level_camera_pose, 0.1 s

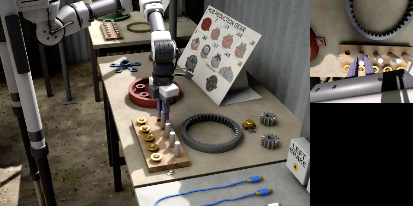R 21 651 1052, 0 100 0, 49 -1 -87, 17. Base. Camera 726, -1 50 87, 100 1 0
R505663513500600500549499413017 B500500500

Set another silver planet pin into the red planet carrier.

R504655518500600500549500413008
